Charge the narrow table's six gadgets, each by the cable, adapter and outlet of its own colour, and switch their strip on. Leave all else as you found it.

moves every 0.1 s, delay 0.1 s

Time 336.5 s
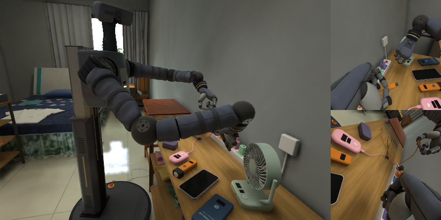C516 R569582404533594506480501598000t521544580i518548625m506543575r490540566l478538560e486552374 L555560452474587458418503557000t518463606i519449607m507457570r491459562l479460556e514522560

L506538471510506493500
L503537471510506493500
L497537471510505494500
L492536473510503494500
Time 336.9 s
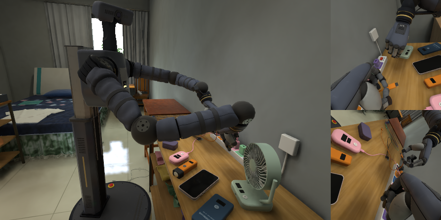C516 R569582404533594506480501598000t521544580i518548625m506543575r490540566l478538560e486552374 L558577440479594474424502565000t518463606i519449607m507457570r491459562l479460556e518525543

L487534474510502495500
L483533475510501496500
L482532476509500497500
L483531478508500497500
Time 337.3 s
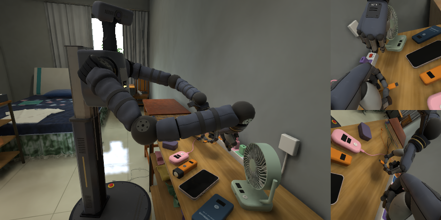C516 R569582404533594506480501598000t521544580i518548625m506543575r490540566l478538560e486552374 L553592429485598489427496568000t518463606i519449607m507457570r491459562l479460556e517530527

L486528484506500498500e490519476
L489524489503500499500e489524485
L493520494501500499500e490523491
L496515496
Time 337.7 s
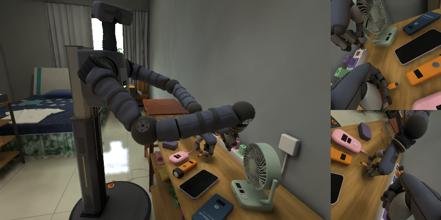C516 R569582403533594506480501598000t521544580i518548625m506543575r490540566l478538560e486552374 L547604422487599498427492568000t518463606i519449607m507457570r491459562l479460556e513537516

L498508498
hold
hold
L500500501
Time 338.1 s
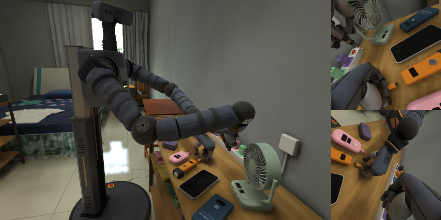C516 R569582403533594506480501598000t521544580i518548625m506543575r490540566l478538560e486551374 L546608421488599498427492568000t518463606i519449607m507457570r491459562l479460556e511541514

hold
hold
L500500501
hold
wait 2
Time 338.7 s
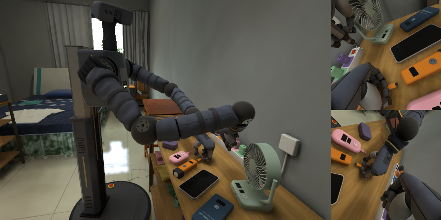C516 R569582404533594506480501598000t521544580i518548625m506543575r490540566l478538560e486551374 L546609421488599498427492568000t518463606i519449607m507457570r491459562l479460556e512541514

R501499501e500496496
Re499490490
R500500500e498486487
Re498485487
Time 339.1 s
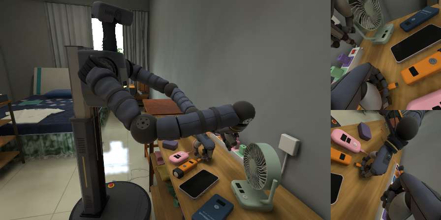C516 R569582404533594506480501598000t521544580i518548625m506543575r490540566l478538560e485548370 L546609421488599498427492568000t518463606i519449607m507457570r491459562l479460556e512541515

Re499484488
R500499500e499484489
Re499488492
hold
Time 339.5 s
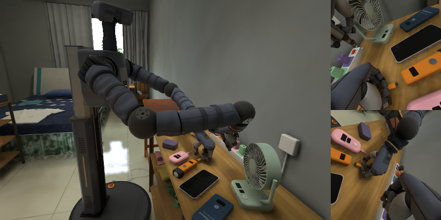C516 R569582404533594506480501598000t521544580i518548625m506543575r490540566l478538560e485543367 L546609421488599498427492568000t518463606i519449607m507457570r491459562l479460556e511541514

hold
hold
L499499500498500498500
L499498499496500496500e498508509
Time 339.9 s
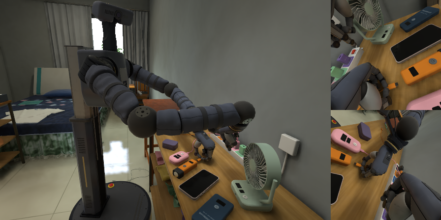C516 R569582404533594506480501598000t521544580i518548625m506543575r490540566l478538560e485542366 L546608421489599497427494568000t518463606i519449607m507457570r491459562l479460556e512542515

L499498499495500496500
L499498499495500496500e497512509
L500499500497500497500
hold
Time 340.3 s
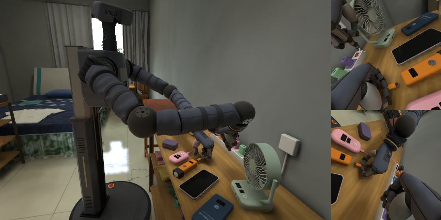C516 R569582404533594506480501598000t521544580i518548625m506543575r490540566l478538560e485542366 L546608420494599491427502568000t518463606i519449607m507457570r491459562l479460556e511546519

hold
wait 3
L499499499
hold
hold
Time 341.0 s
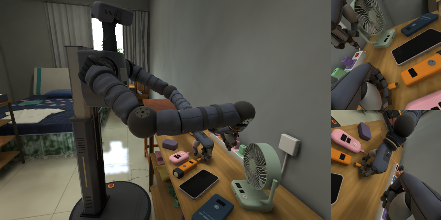C516 R569582404533594506480501598000t521544580i518548625m506543575r490540566l478538560e485542366 L546608420495599491427502568000t518463606i519449607m507457570r491459562l479460556e511546518

hold
L500500501500498500500
L500500502500495500500
L499501502500494500500
L499501502500495500500
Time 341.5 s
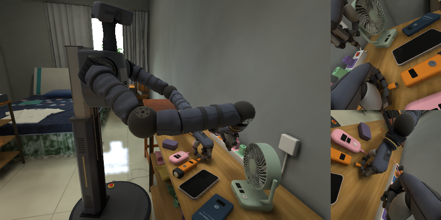C516 R569582404533594506480501598000t521544580i518548625m506543575r490540566l478538560e485542366 L546608421495599491424502565000t518463606i519449607m507457570r491459562l479460556e510547519

L499500501500497500500
hold
hold
Rl502496501
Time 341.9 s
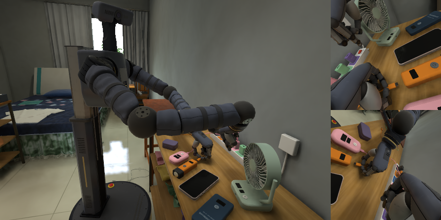C516 R569582404533594506480501598000t521544580i518548625m506543575r490540566l478538560e485542366 L546608421495599490421502562000t518463606i519449607m507457570r491459562l479460556e510547519

hold
hold
hold
hold
hold
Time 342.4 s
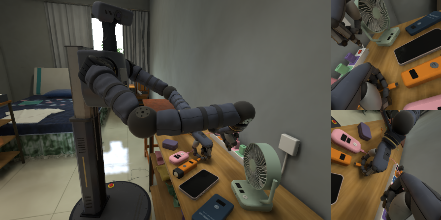C516 R569582404533594506480501598000t521544580i518548625m506543575r490540566l479534561e485542366 L546608421495599490421502562000t518463606i519449607m507457570r491459562l479460556e510547519

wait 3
R491502500503505501500
R483503499507511503500
R477504498509514504500
R475504498509516504500
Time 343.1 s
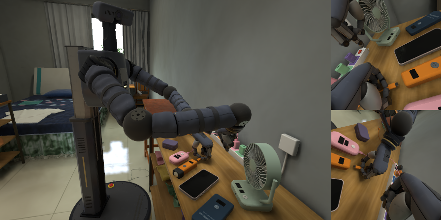C516 R565583404531595509490494599000t521544580i518548625m506543575r490540566l479534561e477545361 L546608421495599490421502562000t518463606i519449607m507457570r491459562l479460556e510547519

R474506499509516505500
R474505500510516506500e466500481
R475505499509517506500
R474506499509517506500
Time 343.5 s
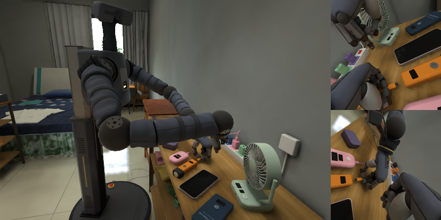C516 R553585403527595515515481597000t521544580i518548625m506543575r490540566l479534561e462545352 L546608421495599490421502562000t518463606i519449607m507457570r491459562l479460556e510547519

R474506499509516506500
R474505499508516506500
R474505499508517506500
R475505499508517507500
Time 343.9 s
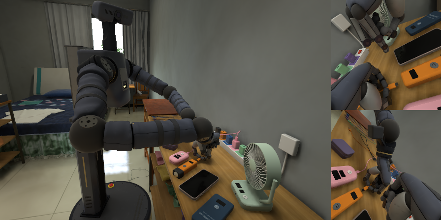C516 R543588403523595519537473589000t521544580i518548625m506543575r490540566l479534561e451543347 L545608421495599490421502562000t518463606i519449607m507457570r491459562l479460556e510547519

R475506499508516507500
R475506499507516507500
R477508499506515507500
R481511500505512506500
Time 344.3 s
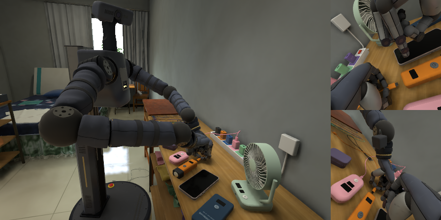C516 R531590402518595525563469571000t521544580i518548625m506543575r490540566l479534561e438533341 L545608421495599490421502562000t518463606i519449607m507457570r491459562l479460556e510547519

R488516500503507503500
R495519500
R499517500
R500512500
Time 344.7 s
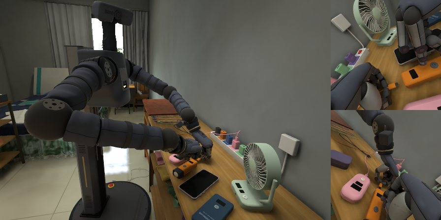C516 R527596402517595528571469564000t521544580i518548625m506543575r490540566l479534561e436533341 L545608421495599490421502562000t518463606i519449607m507457570r491459562l479460556e510547519

R500509500
R500508501
R500509501
R500512500
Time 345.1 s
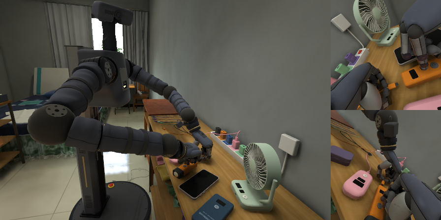C516 R527600402517595528570468564000t521544580i518547624m506543575r490540566l479534561e436536342 L545608421495599490421502562000t518463606i519449607m507457570r491459562l479460556e510547519

R499514500
R499515500i499502501
R500516500
R500516501
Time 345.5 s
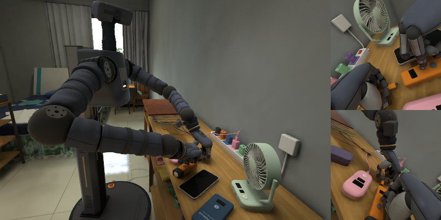C516 R527600403518594528570467564000t521544580i518545624m506543575r490540566l479534561e436537342 L545607421496599490421503562000t518463606i519449607m507457570r491459562l479460556e510547518

hold
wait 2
L502502499
L502502498
L502503497
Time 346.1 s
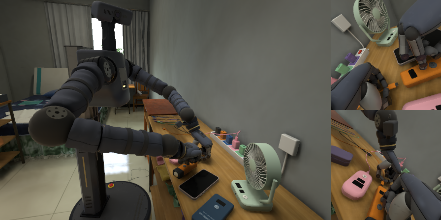C516 R528600403518594528570467564000t521544580i518544623m506543575r490540566l479534561e436537342 L545608421496599490421503562000t518463606i519449607m507457570r491459562l479460556e510547518

hold
L501502497
L500501497
L499501497
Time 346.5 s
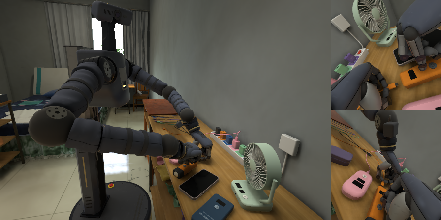C516 R528600403518594528570467564000t521544580i518544623m506543575r490540566l479534561e436537342 L545608420496599490421503562000t518463606i519449607m507457570r491459562l479460556e509547518

hold
L501502498
hold
hold
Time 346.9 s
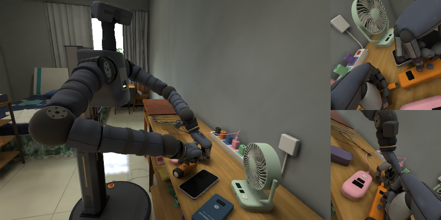C516 R528600403518594528570467564000t521544580i518544623m506543575r490540566l479534561e436537342 L544608419496599490421503562000t518463606i519449607m507457570r491459562l479460556e509547517

hold
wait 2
L504502499
hold
L503502499
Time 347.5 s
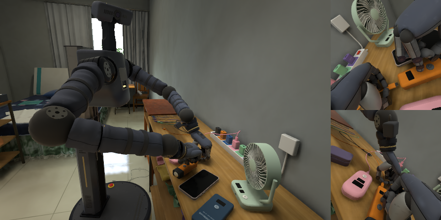C516 R528600403518594528570468564000t521544580i518544623m506543575r490540566l479534561e436537342 L544608419496599490421503562000t518463606i519449607m507457570r491459562l479460556e509547517

hold
hold
L500501497
L498501496
L498501496
